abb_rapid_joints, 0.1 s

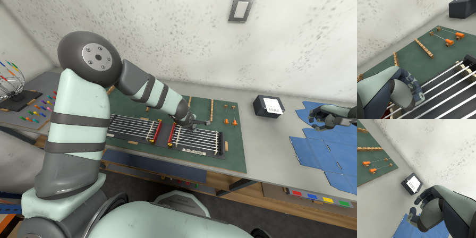R joints 154 73 54 105 77 -4 -60, 470 -404 205, 0 1 -100, 100 -1 0, 3, tips 15 28 91, 15 50 91, 5 36 62, -8 34 55. L joints 134 2 39 115 28 9 29, 474 0 46, -12 -32 -94, -98 -11 16, 0, tips 14 -33 91, 16 -44 93, 6 -37 59, -8 -34 53. Torso joints 591. Base. Head 12 52. Camera 127 13 557, 60 13 -79, 21 -98 0
T_ROB_R: MoveAbsJ [153.5,73.5,53.7,104.9,77.4,-4.0,-59.9], vmax, fine, tool0;
T_ROB_R: g_MoveTo 2.6;
T_ROB_R: Set_thumb [15.0,27.9,90.8];
T_ROB_R: Set_index [15.5,50.3,91.4];
T_ROB_R: Set_middle [5.0,36.0,61.8];
T_ROB_R: Set_ring [-8.3,34.0,55.0];
T_ROB_L: MoveAbsJ [134.2,2.3,38.9,115.3,27.6,8.6,28.6], vmax, fine, tool0;
T_ROB_L: g_MoveTo 0.0;
T_ROB_L: Set_thumb [14.4,-32.9,90.9];
T_ROB_L: Set_index [15.6,-44.3,92.6];
T_ROB_L: Set_middle [5.8,-36.6,59.3];
T_ROB_L: Set_ring [-8.3,-34.0,52.8];
Set_torso [590.8];
Set_base [0.0,0.0,0.0];
Set_head [12.0,51.9];

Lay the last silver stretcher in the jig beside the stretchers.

T_ROB_R: g_MoveTo 2.3;
T_ROB_R: Set_thumb [15.1,28.0,90.8];
T_ROB_R: Set_index [15.4,49.9,91.4];
T_ROB_R: Set_middle [4.9,36.1,62.0];
T_ROB_R: Set_ring [-8.3,34.0,54.6];
T_ROB_L: MoveAbsJ [134.0,2.2,38.9,115.3,27.6,8.8,28.6], vmax, fine, tool0;
T_ROB_L: Set_thumb [14.6,-35.3,89.9];
T_ROB_L: Set_index [15.7,-41.9,91.3];
T_ROB_L: Set_middle [5.7,-36.5,60.0];
T_ROB_L: Set_ring [-8.3,-34.0,53.3];
